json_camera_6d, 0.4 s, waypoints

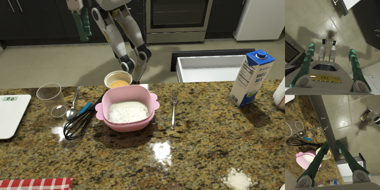R -237 -250 861, 2 75 66, 12 -66 74, 26. L 96 -706 1035, 2 69 73, -69 54 -49, 124. Camera 1564, -2 -69 -73
{"right": {"position": [-0.237, -0.250, 0.861], "rotation": [-0.992, -0.063, 0.108, 0.122, -0.659, 0.742], "gripper": 0.026}, "left": {"position": [0.096, -0.706, 1.035], "rotation": [0.725, 0.490, -0.485, -0.689, 0.536, -0.489], "gripper": 0.124}}

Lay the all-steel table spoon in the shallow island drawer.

{"right": {"position": [-0.248, -0.202, 0.857], "rotation": [-0.950, 0.206, -0.234, -0.311, -0.573, 0.758], "gripper": 0.026}, "left": {"position": [0.097, -0.706, 1.036], "rotation": [0.725, 0.490, -0.484, -0.689, 0.536, -0.489], "gripper": 0.124}}
